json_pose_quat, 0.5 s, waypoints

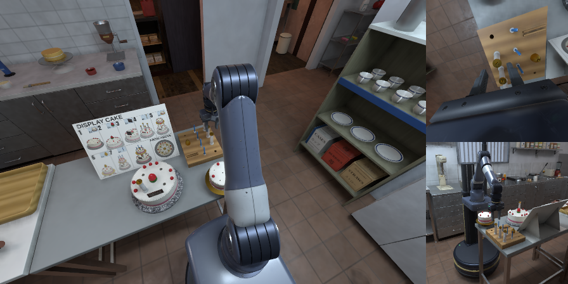R 593 -101 165, 0 1 -100, 0 100 1, 44. Base. Camera 14 124 779, 60 -24 -76, -37 -93 0
{"arm": {"position": [0.593, -0.101, 0.165], "rotation": [0.000, -0.002, 1.000, 0.004], "gripper": 0.044}, "base": [0.000, 0.000, 0.000]}

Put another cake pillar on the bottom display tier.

{"arm": {"position": [0.594, -0.100, 0.103], "rotation": [0.002, -0.001, 1.000, 0.002]}}
